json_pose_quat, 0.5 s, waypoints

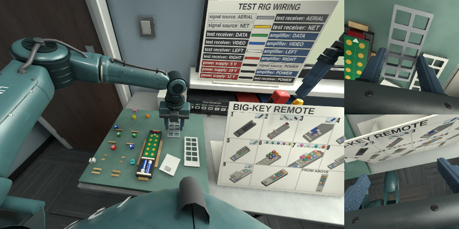R 379 -307 346, 1 1 -100, 0 -100 -1, 110. L 464 43 91, 0 0 -100, 6 -100 0, 50. Base. Camera 111 10 497, 72 9 -68, 12 -99 0
{"right": {"position": [0.379, -0.307, 0.346], "rotation": [0.005, -1.000, 0.000, -0.003], "gripper": 0.110}, "left": {"position": [0.464, 0.043, 0.091], "rotation": [0.001, -1.000, -0.028, -0.001], "gripper": 0.050}, "base": [0.000, 0.000, 0.000]}

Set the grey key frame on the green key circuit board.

{"left": {"position": [0.390, 0.126, 0.070], "rotation": [0.004, -1.000, 0.003, 0.002], "gripper": 0.044}}
